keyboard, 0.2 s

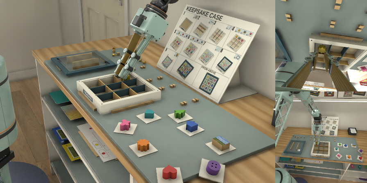R -58 474 1195, -50 82 -28, 49 0 -87, 24. Base. Camera 546, 0 43 91, 100 0 0

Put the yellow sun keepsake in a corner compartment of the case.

> f9 x9
